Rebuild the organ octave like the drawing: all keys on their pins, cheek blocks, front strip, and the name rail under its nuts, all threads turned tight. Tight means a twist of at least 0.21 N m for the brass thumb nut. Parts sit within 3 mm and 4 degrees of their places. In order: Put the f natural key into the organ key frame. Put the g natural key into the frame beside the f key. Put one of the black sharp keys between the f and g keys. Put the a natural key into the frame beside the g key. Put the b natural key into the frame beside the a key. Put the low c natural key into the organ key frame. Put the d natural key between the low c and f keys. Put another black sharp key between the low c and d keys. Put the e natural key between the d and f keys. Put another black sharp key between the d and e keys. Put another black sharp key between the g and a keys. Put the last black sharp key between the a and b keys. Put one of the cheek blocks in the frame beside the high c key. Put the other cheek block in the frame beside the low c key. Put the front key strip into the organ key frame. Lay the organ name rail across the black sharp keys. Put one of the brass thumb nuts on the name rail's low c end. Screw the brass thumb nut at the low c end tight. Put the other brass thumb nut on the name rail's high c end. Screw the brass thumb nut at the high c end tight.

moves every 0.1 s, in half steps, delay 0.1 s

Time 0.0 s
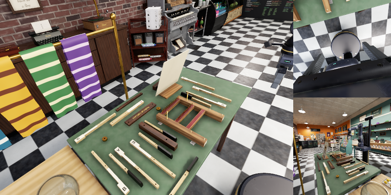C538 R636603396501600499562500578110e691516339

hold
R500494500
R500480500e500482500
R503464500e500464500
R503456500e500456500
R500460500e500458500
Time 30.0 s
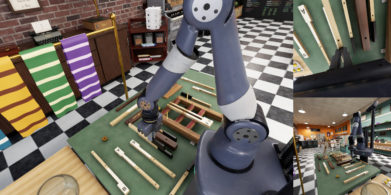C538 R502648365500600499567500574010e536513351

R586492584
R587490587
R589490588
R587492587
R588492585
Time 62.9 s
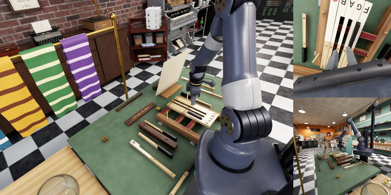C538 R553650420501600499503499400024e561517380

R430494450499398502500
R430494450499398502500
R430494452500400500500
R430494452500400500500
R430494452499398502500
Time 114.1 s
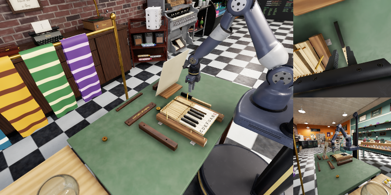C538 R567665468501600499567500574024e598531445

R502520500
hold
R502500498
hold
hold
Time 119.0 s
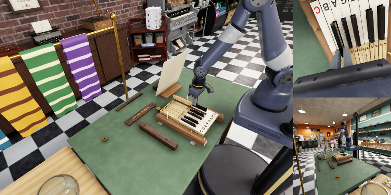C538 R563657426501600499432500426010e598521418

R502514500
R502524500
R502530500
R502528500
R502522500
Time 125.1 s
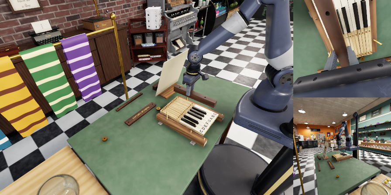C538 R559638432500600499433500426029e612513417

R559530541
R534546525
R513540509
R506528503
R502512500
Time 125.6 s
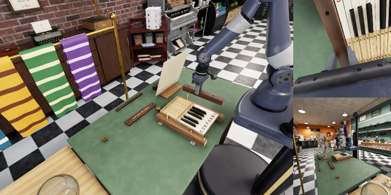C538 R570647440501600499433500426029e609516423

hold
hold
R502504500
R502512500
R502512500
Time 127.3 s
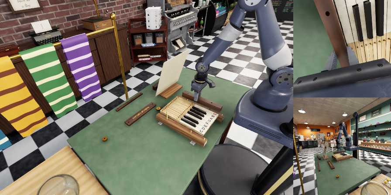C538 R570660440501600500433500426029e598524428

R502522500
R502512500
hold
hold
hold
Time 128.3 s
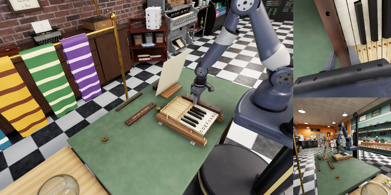C538 R570665440501600500433500426035e595526429

R502472500
R502444504500502500507
R503410512500508500500
R507394531500524500500
R511398557500546500500
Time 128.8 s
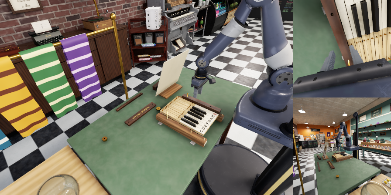C538 R570646443501600500426500432042e610516424

R513406579500560500500
R516410592500568500500
R518412596500572500500
R516414594500572500500
R516412594500574498500
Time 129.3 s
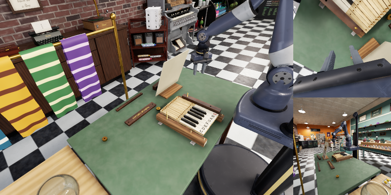C538 R573622467500600499401500489042e625510425

R516412594500574498500
R514416592500570500500
R515420586500566500500
R514432573500558498500
R511446559502546498500
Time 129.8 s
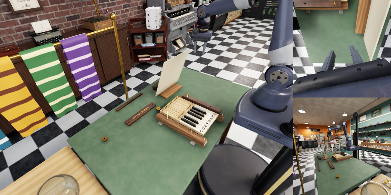C538 R577599491500600498414501552042e627511430

R508460543502534500500
R506474527500522500500
R503486514500512500500
R499494506
hold
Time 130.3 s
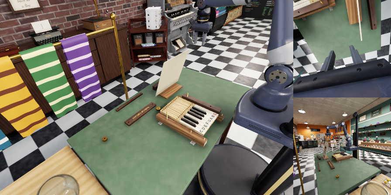C538 R578593498500600499426501567042e627512433

hold
R502500498
hold
B503502500
B512506500
B526511499
B538516498
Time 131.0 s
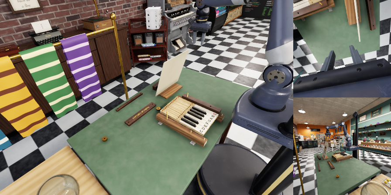C538 R573593500500600499426501567042e621512435

B547520498
B552522499
B554523499
B551522498
B546520498
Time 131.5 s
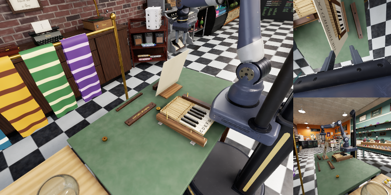C538 R544593510500600499426501567042e593512445

B536516499
B525510499
B511504499
hold
hold
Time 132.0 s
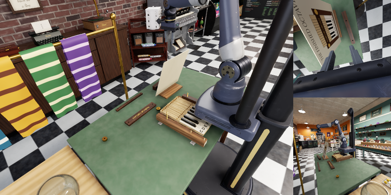C538 R533593515501600499426501568042e582512449

hold
hold
hold
hold
R500514502
R498532506
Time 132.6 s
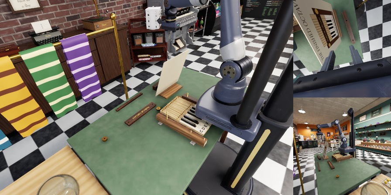C538 R533593515500600499426501568042e582512450

R495560512500498500500
R495586518500496500500
R493602520500496500500
R490608521
R490612521500496500500
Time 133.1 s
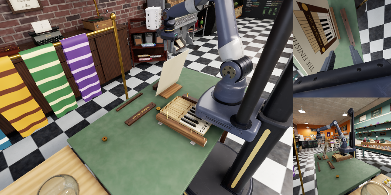C538 R531615519501600499425501566042e575519460

R490612521
R490612521502496502500
R490608521502496502500
R490610521
R491604519502496500500
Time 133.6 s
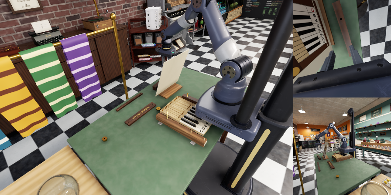C538 R528647525500600499423501563042e564533475

R493590516
R495570514
R497550508500498500500
R500526504
R500510502
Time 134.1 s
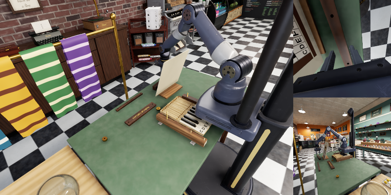C538 R527667529501600499421501561042e559545483

hold
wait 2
R502498498
hold
R502498498
R502498496
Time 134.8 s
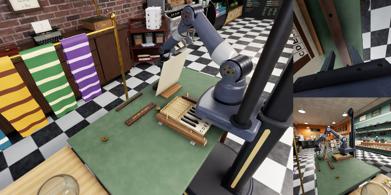C538 R527668529501600499421501561042e559546483

hold
hold
hold
R500514500
R502532500
R502536500
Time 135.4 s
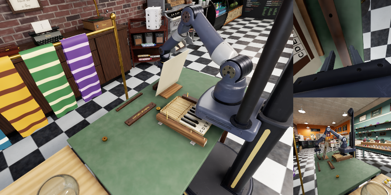C538 R526671529501600499421501561042e558548484

R502528498500500500475
R502514498
R502504498
hold
hold
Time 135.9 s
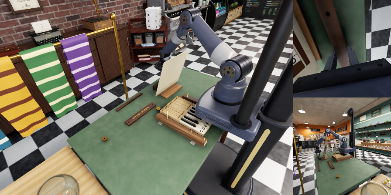C538 R527675529501600499421501561029e557551486

hold
R502496498
R502480498
R498460498
R485430489500496502500
R468410476500490502500
R439420453500480500500
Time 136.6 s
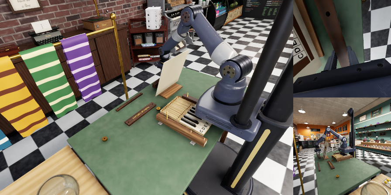C538 R524665527500600499420501559029e559542479

R415446434500474500500
R403462425500470500500
R401464424500468500500
R401466426500470500500
R401466425498470502500
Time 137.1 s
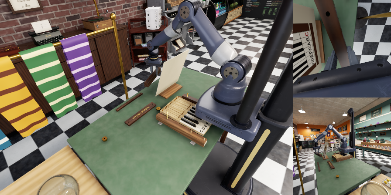C538 R500651509501600500407501536029e548538465

R403466425498470502500
R403466425500470502500
R403466425500470502500
R407466423500468500500
R428468412500466500500
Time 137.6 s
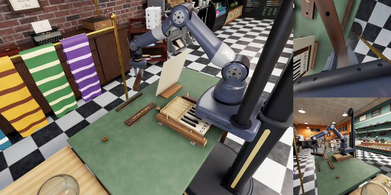C538 R473642488501600500400501508029e537542453

R457470399500464502500
R512478397498466502500
R559488402498470500500
R585494404500474500500
R591498404500474500500
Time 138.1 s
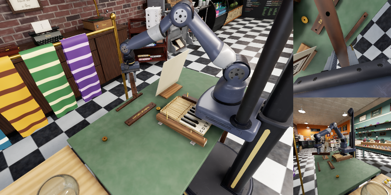C538 R473637461501600500403501476029e542530439

R591498406498474500500
R591498408498474500500
R591498410498476500500
R591498408500476498500
R589496406500474498500
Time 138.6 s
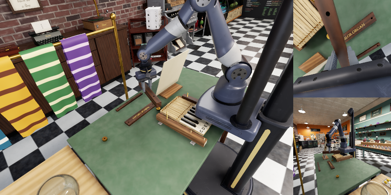C538 R498637435500600500411500453029e558517426

R587498408498474500500
R589498408498476500500
R591498408498476498500
R585502412498476498500
R576512421498478500500
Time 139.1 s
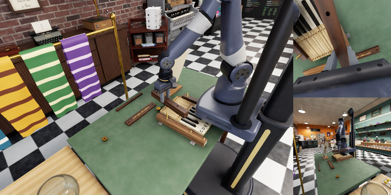C538 R522637410501600501425501434029e573510416

R554532444498484500500
R533546466498492500500
R513544485
R504532496
R500516502500498500500
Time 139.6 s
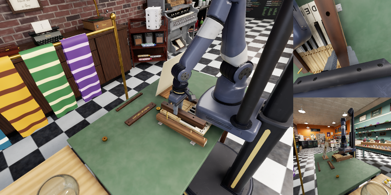C538 R532647399501600500432500427029e568512410

hold
R502498500500500500500
hold
hold
R502500502
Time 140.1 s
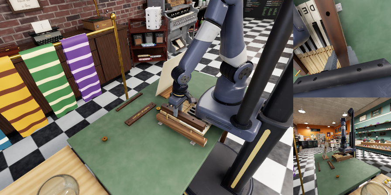C538 R532648399501600500433501426029e567513410

R502502504
R502506504
R502508502
R502508500
R502508500
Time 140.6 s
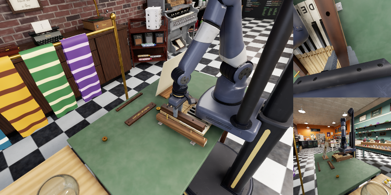C538 R532650399501600500433501426029e565514410

hold
hold
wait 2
R502498502
R500498504
hold
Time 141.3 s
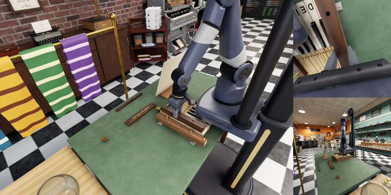C538 R532651400501600500433501426029e564514409

hold
hold
R502510502
R502524502
R502532502
R502532500
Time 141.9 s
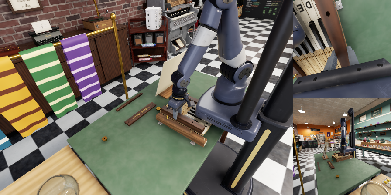C538 R532655400501600500433501426029e560517408

R502534500
R502534502
R502530502
R504522502
R502512500
